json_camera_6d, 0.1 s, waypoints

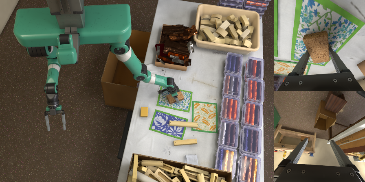R -470 220 1712, 5 96 28, 100 -6 4, 80. L 278 43 2063, 30 39 87, -26 -85 46, 62. Base. Camera 1845, 0 -48 -88
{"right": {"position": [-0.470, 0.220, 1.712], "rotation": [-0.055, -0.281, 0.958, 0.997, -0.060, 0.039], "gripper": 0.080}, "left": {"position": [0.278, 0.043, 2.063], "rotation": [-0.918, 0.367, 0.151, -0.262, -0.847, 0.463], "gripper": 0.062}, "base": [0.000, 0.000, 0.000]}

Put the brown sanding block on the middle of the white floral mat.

{"right": {"position": [-0.470, 0.220, 1.712], "rotation": [-0.055, -0.281, 0.958, 0.997, -0.060, 0.039], "gripper": 0.080}, "left": {"position": [0.278, 0.043, 2.063], "rotation": [-0.918, 0.367, 0.150, -0.262, -0.847, 0.463], "gripper": 0.080}, "base": [0.000, 0.000, 0.000]}
